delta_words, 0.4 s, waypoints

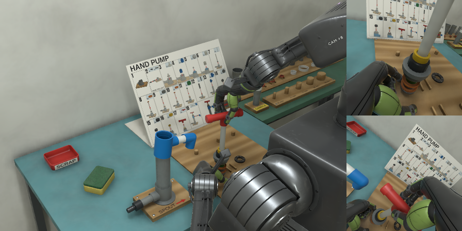R 152 667 1060, -2 100 -1, -58 0 81, 11, tips 25 33 124, 25 64 127, 6 54 123, -10 43 56, -22 42 50. L 147 883 1052, 61 65 45, 59 1 -81, 28, tips 17 -17 125, 16 -76 126, 7 -44 65, -10 -41 58, -22 -41 53. Base. Camera 902, 0 53 85, 100 0 0

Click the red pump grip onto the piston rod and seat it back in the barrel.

R right 1 up 34 close 10t491513496i496485495m501497498r500500500l500500501 L left 15 up 26 near 46 cw 1 open 16t498510500i499489500m499501508r500501506l501501505 B500500500
